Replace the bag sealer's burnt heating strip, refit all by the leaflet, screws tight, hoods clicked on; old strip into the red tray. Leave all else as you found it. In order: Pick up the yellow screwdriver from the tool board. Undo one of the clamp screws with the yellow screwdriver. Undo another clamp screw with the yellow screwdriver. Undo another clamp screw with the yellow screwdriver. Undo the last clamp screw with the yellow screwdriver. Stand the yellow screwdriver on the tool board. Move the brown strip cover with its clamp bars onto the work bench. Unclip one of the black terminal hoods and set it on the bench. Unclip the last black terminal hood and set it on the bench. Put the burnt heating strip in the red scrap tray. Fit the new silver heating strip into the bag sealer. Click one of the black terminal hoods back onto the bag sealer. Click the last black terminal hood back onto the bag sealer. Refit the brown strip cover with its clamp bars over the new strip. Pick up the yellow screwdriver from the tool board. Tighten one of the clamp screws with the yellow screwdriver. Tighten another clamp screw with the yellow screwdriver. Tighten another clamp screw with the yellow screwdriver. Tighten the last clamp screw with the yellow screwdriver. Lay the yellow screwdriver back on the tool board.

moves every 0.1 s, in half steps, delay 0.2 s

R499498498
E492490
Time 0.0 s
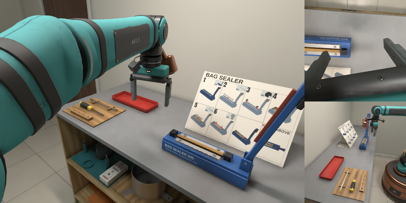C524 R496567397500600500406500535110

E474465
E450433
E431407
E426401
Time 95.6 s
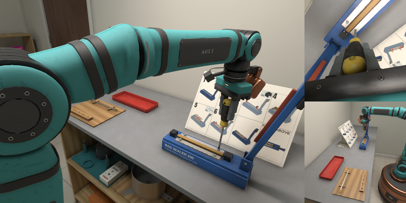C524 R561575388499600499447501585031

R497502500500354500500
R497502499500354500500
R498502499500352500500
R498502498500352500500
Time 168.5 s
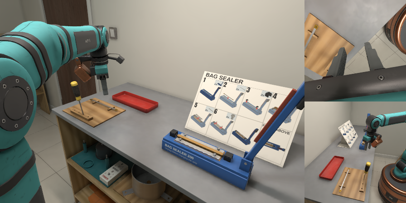C524 R452579440505600506521505402038

R637526430500538502500
R639526430500538504500
R638526430498536504500
R638526431498536502500
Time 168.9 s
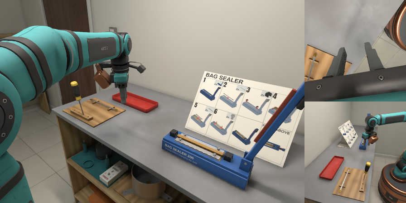C524 R471583430504600505503505400038

R637526432498536502500
R636526431498538502500
R636526431498538502500
R638526431498538500500
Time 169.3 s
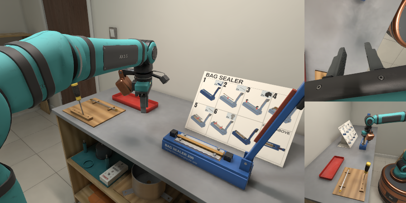C524 R496588418502600503480504402038

R638526431498538501500
R637526431496536501500
R634526432496536502500
R626524439496534502500
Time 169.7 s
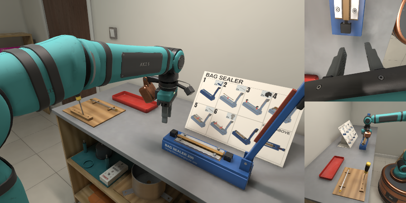C524 R516592408501600502462503407038

R611520445498530501500
R584514457497522499500
R557510470497516499500
R532504483
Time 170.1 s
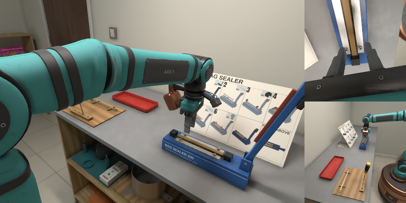C524 R538596397499600501444500417038

hold
hold
hold
hold
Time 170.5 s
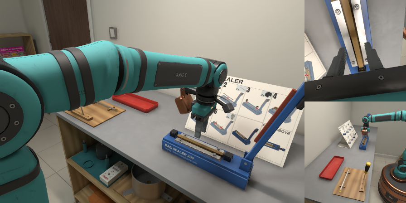C524 R544598395499600500439500420038

hold
hold
R496498501
hold
R496498501
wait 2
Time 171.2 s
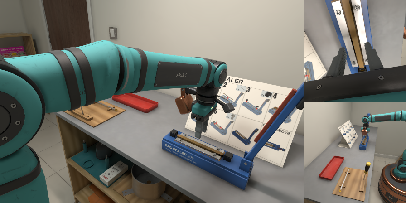C524 R544598395499600500439500420038

R497506500
R497518500
R497536500
R499550498
R499552498
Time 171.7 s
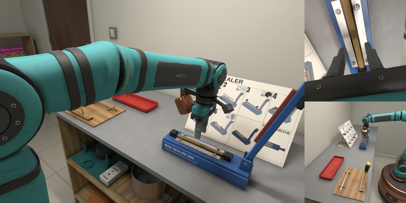C524 R544599395499600500439500420038

R499544498
R499530498
R497518500
R497508500
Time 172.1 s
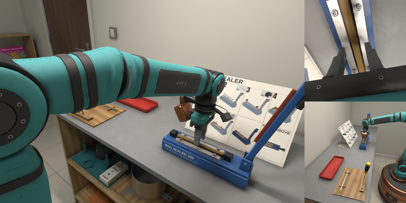C524 R544608395499600500439499420038

hold
hold
R499498498500500500462
hold
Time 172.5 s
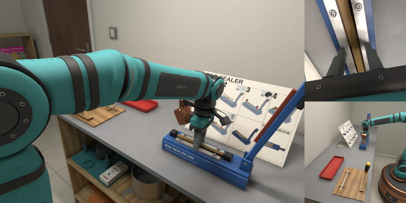C524 R544610395499600500439500420038

hold
hold
hold
hold
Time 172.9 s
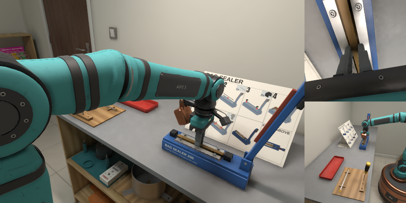C524 R544610395499600500439499420013

R497492500
R497484500
R499468498
R499458498
R499458498
R497466500
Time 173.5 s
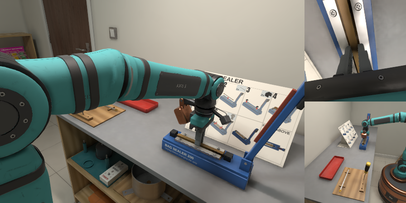C524 R544607395499600500439499420013

R497478500
hold
hold
hold
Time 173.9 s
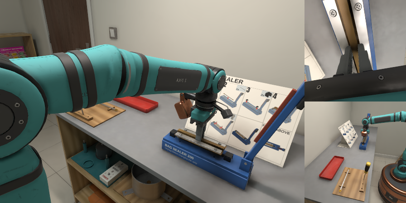C524 R544603395499600500439500420013

hold
R490496487
R478496471
R456496446
R439498423
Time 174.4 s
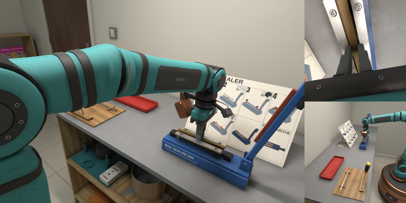C524 R543602394499600500439499420013

R433508415
R437524420
R453552442
R470578465
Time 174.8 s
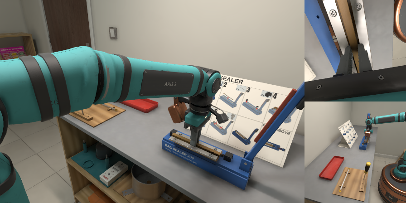C524 R535603383500600500439500420013

R485590484500500500500
R495586494
R498564497
R499540498
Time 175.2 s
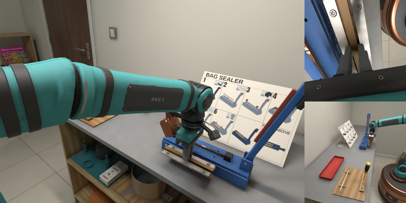C524 R530615377499600500439500420013

R499520498
R499512498
R498508497
R496508498
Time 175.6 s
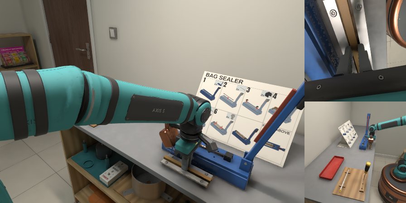C524 R530622377500600500439500420013

R497506500
hold
hold
R499498498500500500517
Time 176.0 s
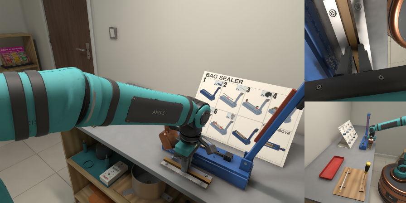C524 R530624377500600500439500420013

R499498498
hold
hold
hold
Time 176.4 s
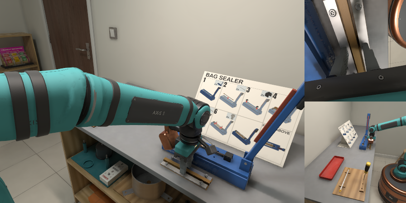C524 R530624377499600500439500420030

hold
R499488498
R499476498
R499456498
R499440498
R499424498
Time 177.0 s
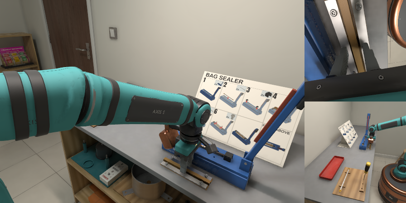C524 R530622377500600500439500420030

R498414501
R495412514
R490418530500500500514
R484438558
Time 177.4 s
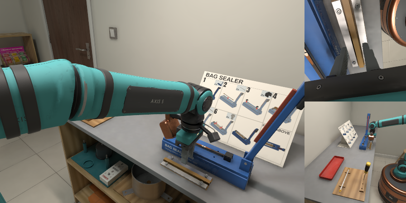C524 R530609378500600500439500420030

R478458583
R472472609
R469480624
R468482623
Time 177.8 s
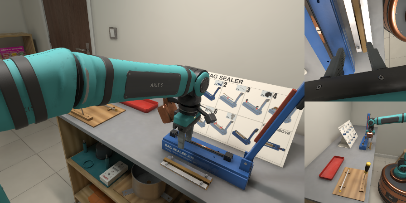C524 R528601387500600500439500420044

R469486611
R477488585
R484490558
R491494532
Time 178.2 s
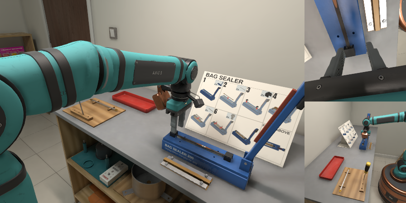C524 R522598408500600499439499420044

R495496514
hold
hold
hold
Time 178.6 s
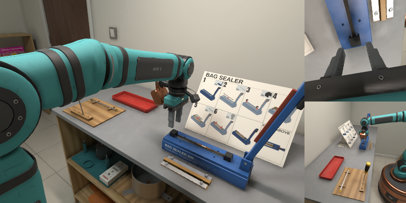C524 R521598412500600500439500420044

R499508498
R499518498
R499536498
R499550498
R499552498
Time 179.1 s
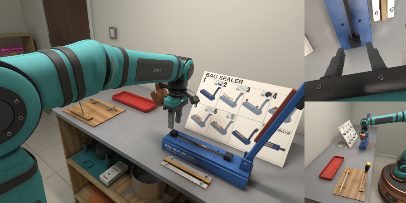C524 R521600412499600500439500420044

R499546498
R499530498
R499520498
hold
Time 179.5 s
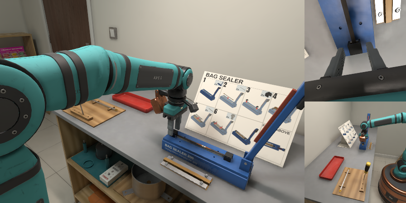C524 R522609412499600500439500420044

hold
hold
R499498498500500500460
R499498498500500500460
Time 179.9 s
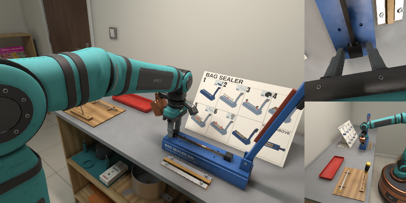C524 R522610412500600500439500420044

R499498498500500500471
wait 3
R499494498
R499490498
R499480498
R499472498
